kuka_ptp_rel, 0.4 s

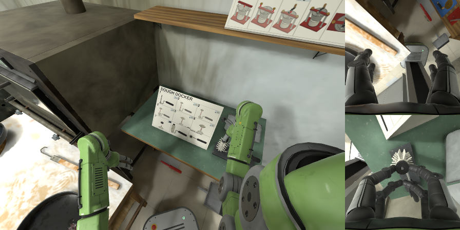R joints 35 -21 65 71 115 153 141, 389 -414 147, 0 0 -100, 49 -87 0, 23, tips 18 -19 147, 18 20 147, -18 6 142, -18 -6 142. L joints 1 -44 81 71 128 138 -143, 394 201 129, 0 0 -100, 0 -100 0, 126, tips 18 74 147, 18 -74 147, -18 -74 147, -18 74 147. Torso joints 830. Base. Camera 107 -19 813, 62 -15 -77, -24 -97 0

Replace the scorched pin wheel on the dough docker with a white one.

R: PTP_REL {A1 0.03, A2 -0.12, A3 0.77, A4 -0.96, A5 0.60, A6 -0.66, A7 -3.89}
R: GRIP(26.4)
R: SET_thumb({thumb_x 0.0, thumb_y -15.4, thumb_z 5.2})
R: SET_index({index_x 1.0, index_y 21.2, index_z 7.1})
R: SET_middle({middle_x 0.0, middle_y 7.5, middle_z 2.7})
R: SET_ring({ring_x 0.0, ring_y -6.4, ring_z 2.5})
